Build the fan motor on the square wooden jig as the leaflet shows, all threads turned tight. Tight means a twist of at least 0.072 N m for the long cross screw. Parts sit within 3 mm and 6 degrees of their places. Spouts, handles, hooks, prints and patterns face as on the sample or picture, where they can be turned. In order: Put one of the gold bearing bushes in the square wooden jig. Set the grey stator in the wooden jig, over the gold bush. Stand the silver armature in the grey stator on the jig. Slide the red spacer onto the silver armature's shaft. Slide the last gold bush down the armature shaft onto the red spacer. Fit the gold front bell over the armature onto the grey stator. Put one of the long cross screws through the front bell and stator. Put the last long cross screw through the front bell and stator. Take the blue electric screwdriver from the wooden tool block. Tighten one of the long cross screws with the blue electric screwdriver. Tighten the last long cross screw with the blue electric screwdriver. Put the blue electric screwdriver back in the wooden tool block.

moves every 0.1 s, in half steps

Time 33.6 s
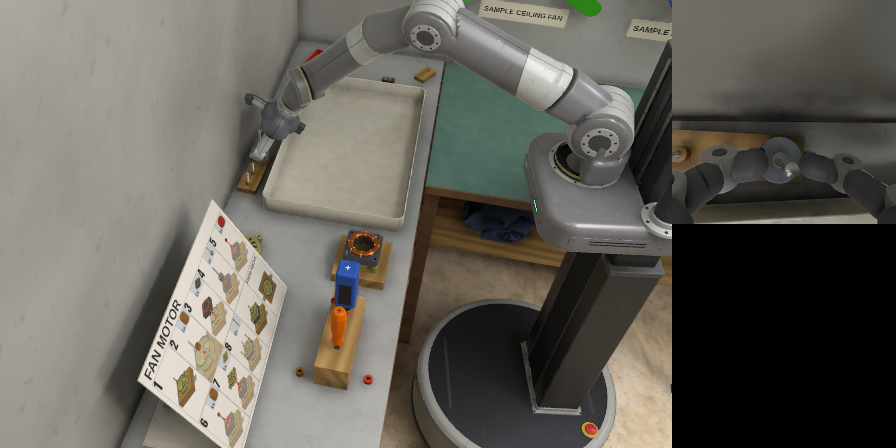C548 R459800589454587519524492597024t500475658i530625657m500522660r470623659e553673538

hold
R499500498
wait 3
Rt500505500m500495500r500502498
R501500502
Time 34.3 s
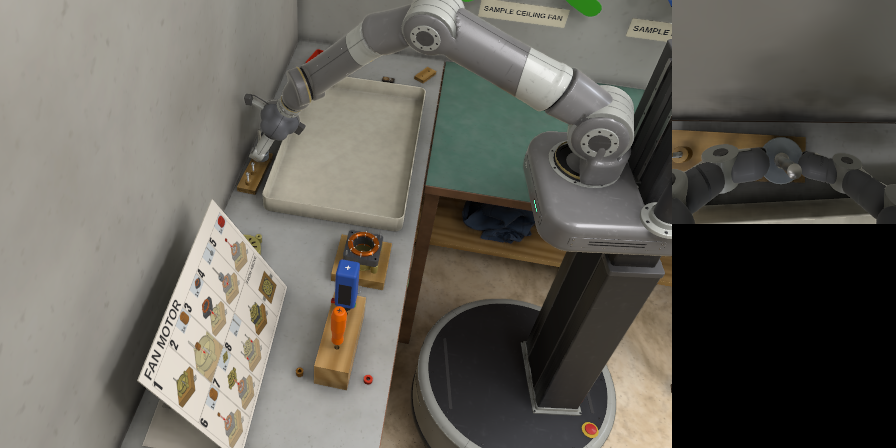C548 R459800589454587519524492597020t500477658i530625657m500520660r470622659e553673537

Rt500505500m500495500
Rt500504500m500495500
Rt500503500m500495500
Rt500503500m500495500
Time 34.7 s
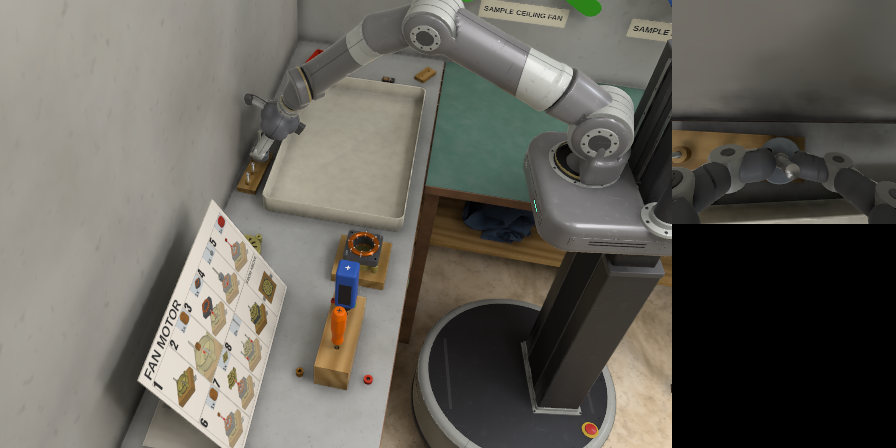C548 R459800589454587519524492597010t500482659i530625657m500514660r470622660e553673538

Rt500504499m500495500
Rt500504499m500495500
Rt500505499m500499500
R502500501t500501498i500498501m500496497r500502498
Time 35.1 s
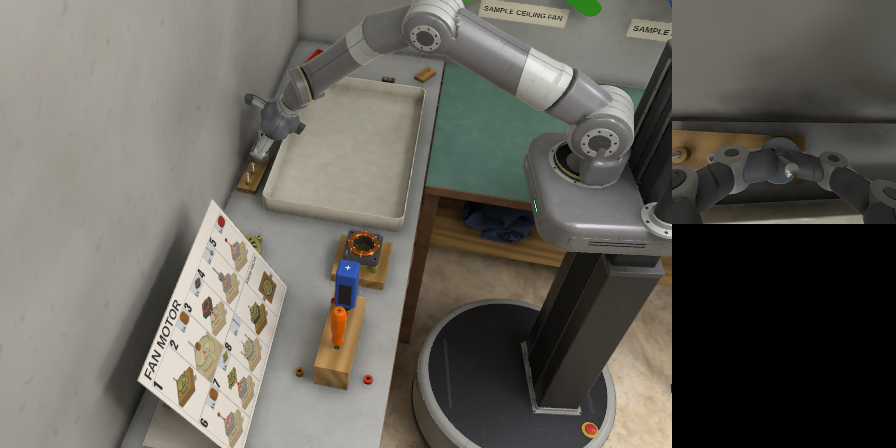C548 R459800589454587519524492597004t500484659i530625657m500512661r470622660e553673538

Rt500503497i500493506m500492495r500498501
Rt500505496i500493506m500488493r500494505
Ri500492506r500493506
Rt500507497i500492506r500494504
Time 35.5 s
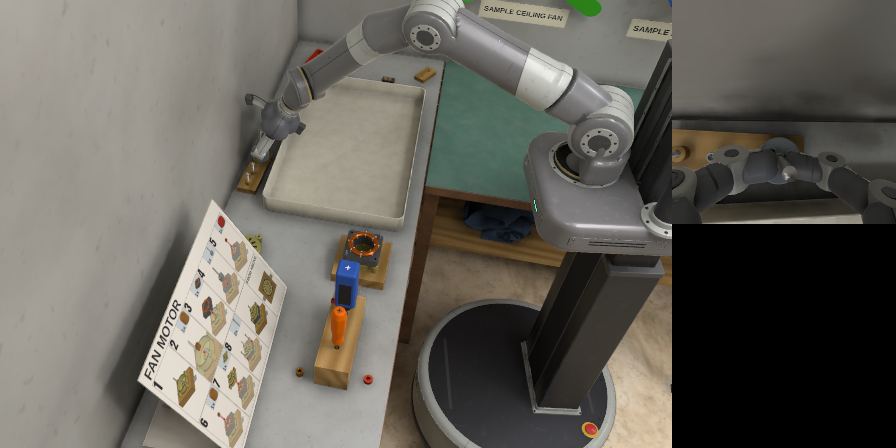C548 R459800589454587519524492597003t500484657i530616664m500510659r470614666e553673538

R500490500i500492506r500495504
R500478500i500492505r500495503
R500468500i500492505r500494504
R500464500i500492505
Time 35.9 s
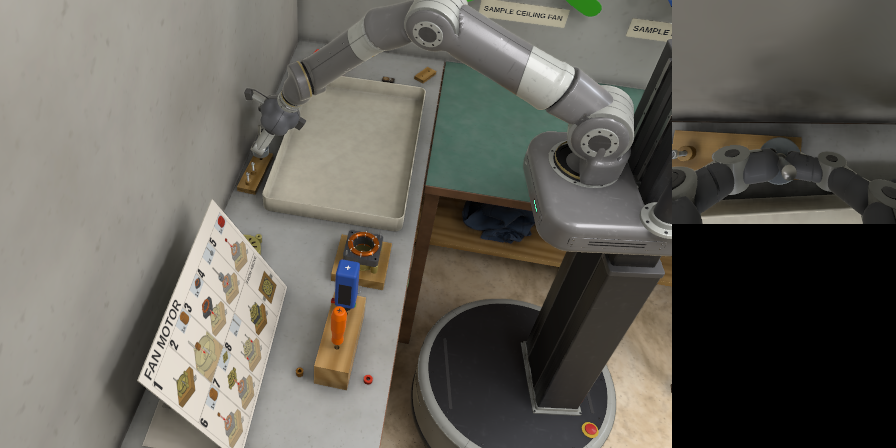C548 R459796589454587519524492597002t500485658i530607670m500510659r470607671e554671537

R505460495i500492505r500495503
R513456488499496498500i500492504
R527456472499490498500
R544458448500482500500i500495502r500498501
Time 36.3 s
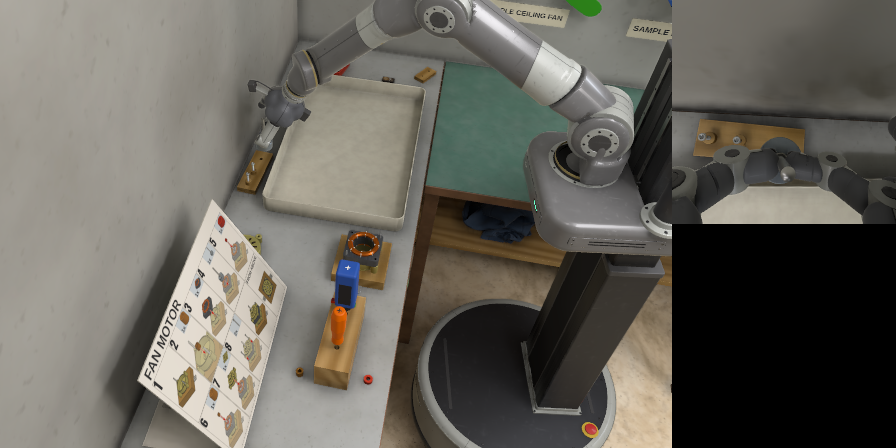C548 R463787584454587516519492598002t500485658i530598675m500510659r470603673e558662535

R558464432500476500500
R563470422498472499500
R562478418498470499500i500498501r500498501
R562482418499470498500
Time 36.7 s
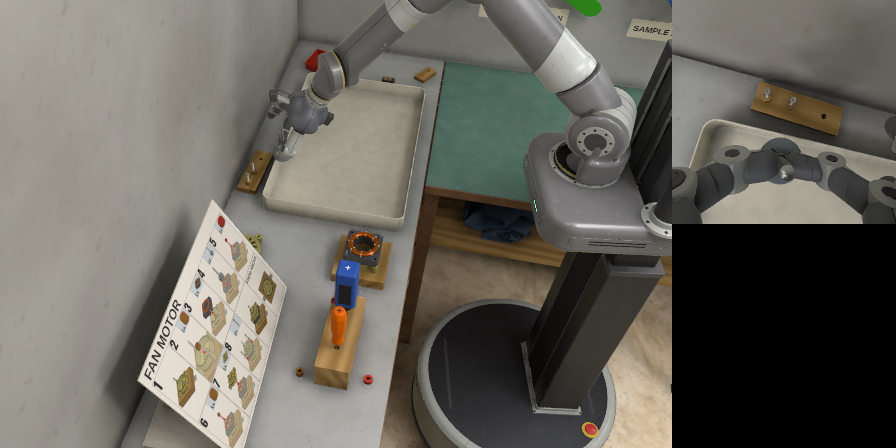C548 R477781567451587506498491600002t500485658i530596676m500510659r470601674e571647540

R562484418499470498500
R562484416498468499500
R562486418498468499500r500498501
R562486418499468498500
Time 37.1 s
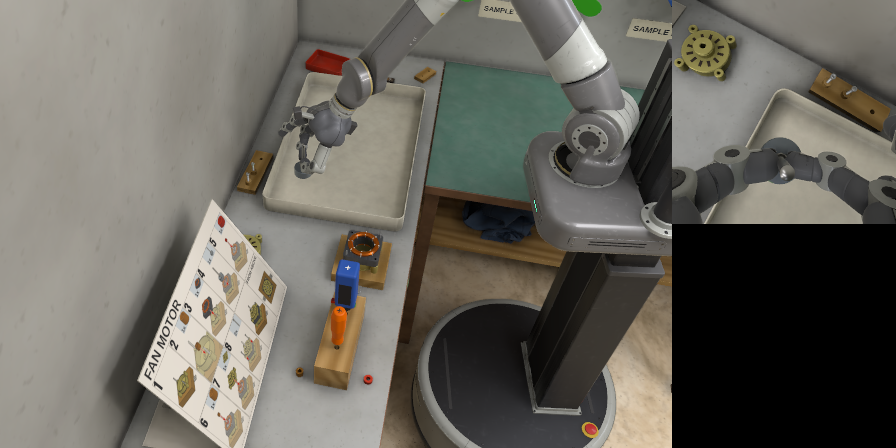C548 R491777548452587495474491596002t500485658i530595676m500510659r470600674e583639545

R562486416499468498500
R562486416498470499500
R562486418498470499500
R562486418498468499500
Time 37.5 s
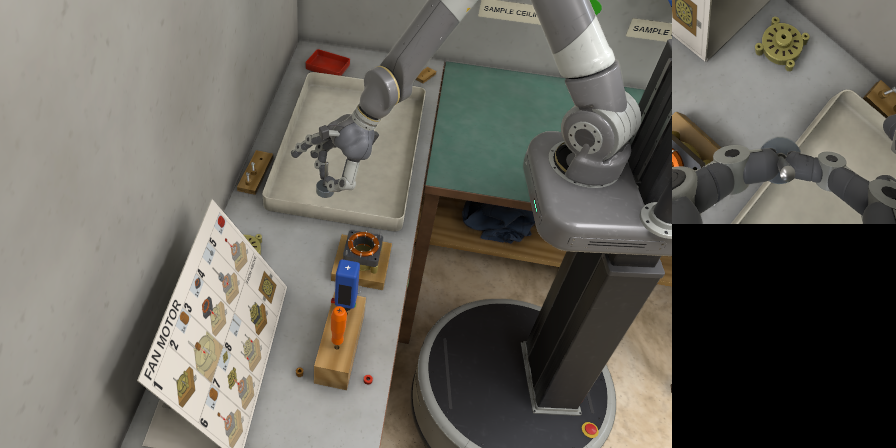C548 R504774529454588484452491587002t500485658i530595676m500510659r470599675e592633547

R562488416499468498500
R562490418499470498500
R560494419498470499500
R559500423498470499500
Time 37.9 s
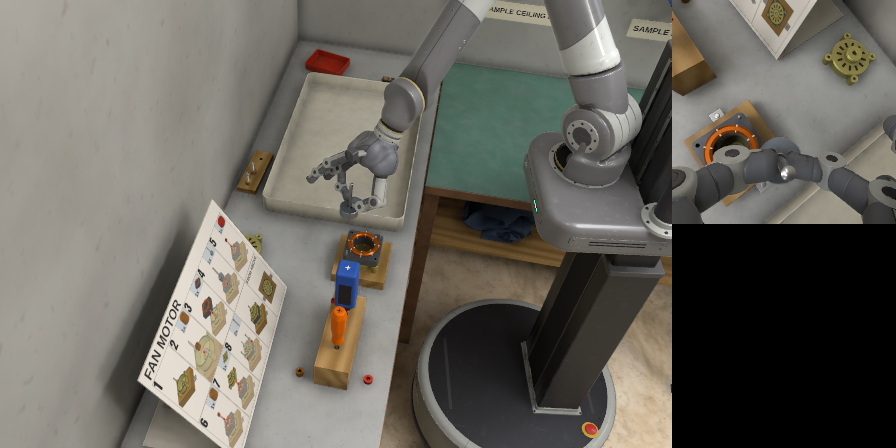C548 R518772510460588474433491574002t500485658i530595676m500510659r470599675e598630547

R551512436499476498500
R536526452499484498500
R523534471498490501500
R511536489
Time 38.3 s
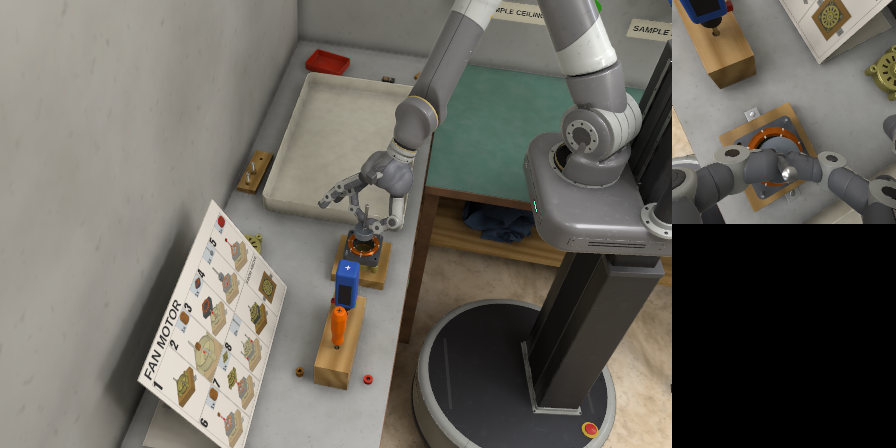C548 R526779501463588470426491566002t500484658i530595676m500510659r470599675e596633550

R502532499
R500526500
R500518500
hold
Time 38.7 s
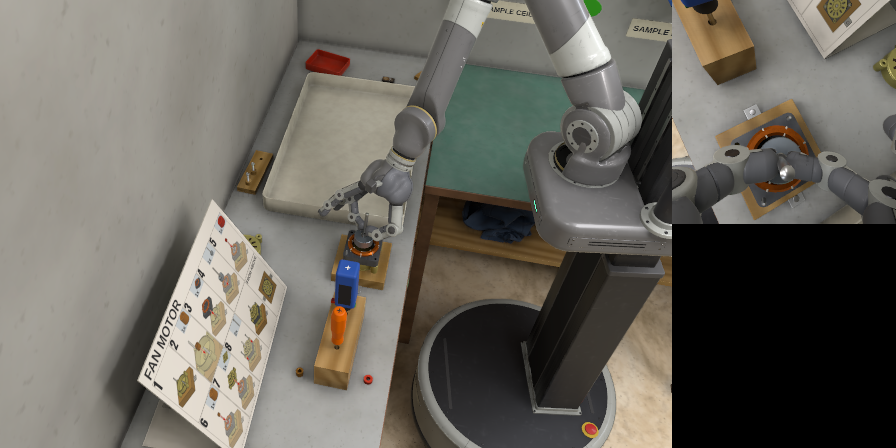C548 R525784501463588470426491566002t500484658i530595676m500510659r470599675e591638554

R502500499
hold
hold
R500500500499500498500
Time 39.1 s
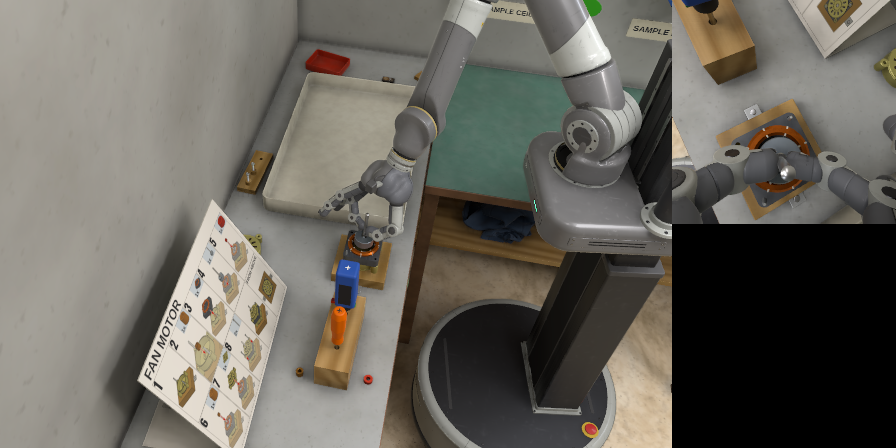C548 R526784501463588470426491566002t500484658i530595676m500510659r470599675e591638554

R500502500498500499500
R500506500498500499500
R501510502
R500512500
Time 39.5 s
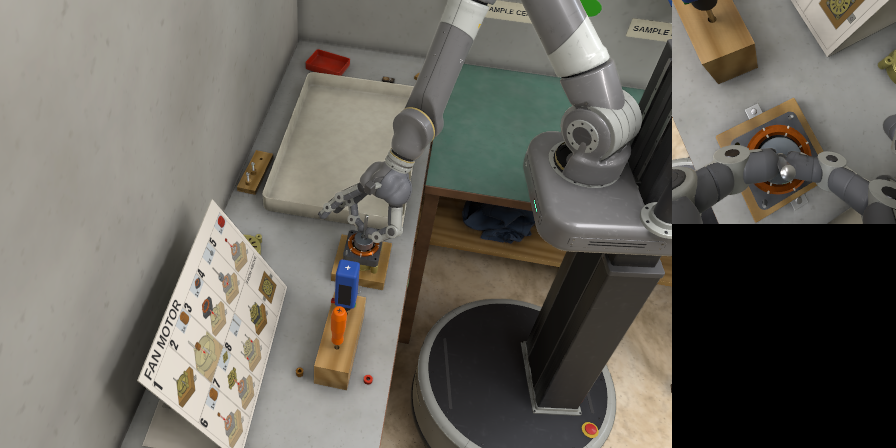C548 R526786501464588468425493566002t500485658i530595676m500510659r470599675e589640556

R500510500
R501510502
R501510502
hold
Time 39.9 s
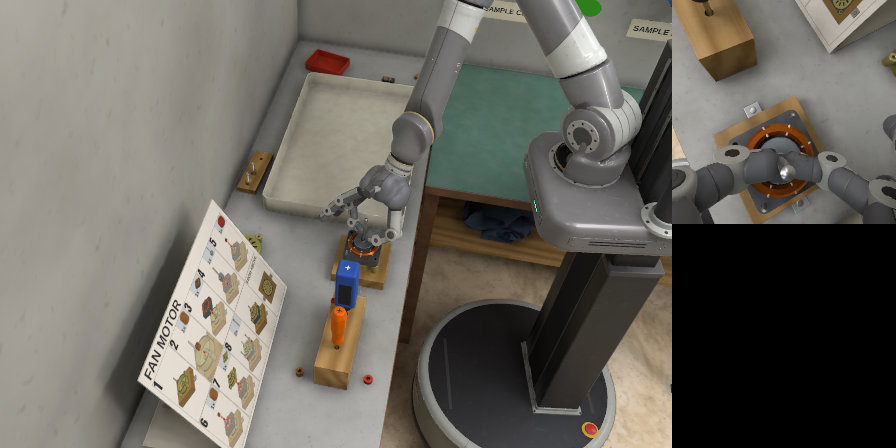C548 R525788501464588468425493566002t500484658i530595676m500510659r470599675e587642557

hold
R502498499
hold
hold
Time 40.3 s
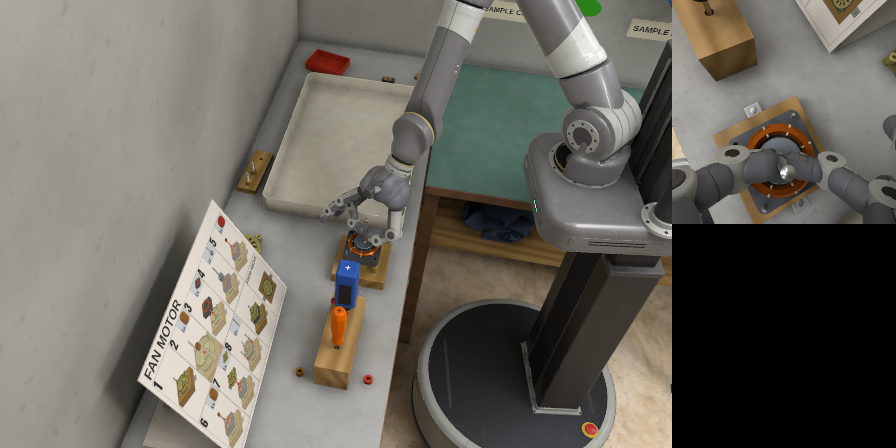C548 R526788501464588469425493566002t500485658i530595676m500510659r470599675e587643557

R500504500
R500508500
R500508500
R500508500
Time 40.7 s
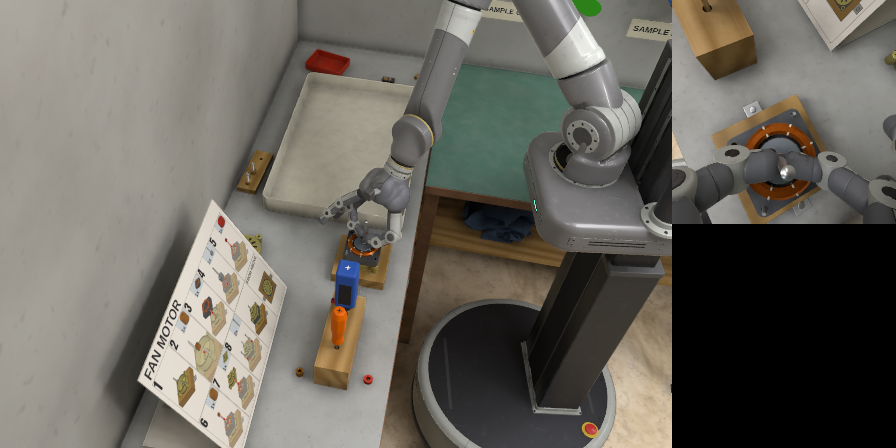C548 R526790501464588468425493566002t500484658i530595676m500510659r470599675e586644558

R500510500
R500510500
R501506502
hold
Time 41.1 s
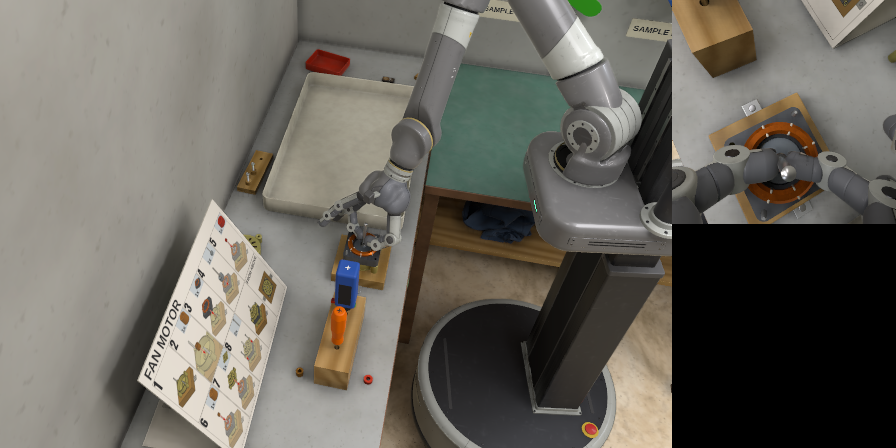C548 R525792501464588468425493566002t500485658i530595676m500510659r470599675e585646559

hold
hold
hold
Rt500505497m500492497r500499500
R499500498t500502499m500497499
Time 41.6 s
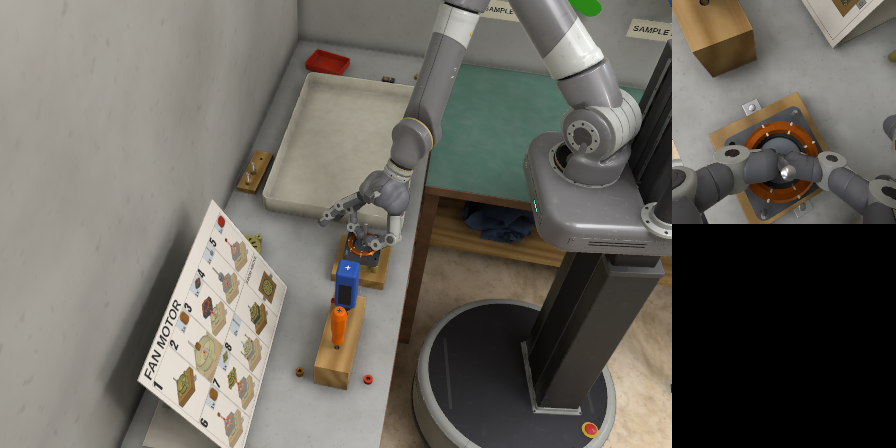C548 R526792501464588469425493566003t500484658i530595676m500510660r470598675e585646559

Rt500499500m500501500r500501500
Rt500498500m500502500r500501500
Rt500496500m500503499
Rt500495500m500504500
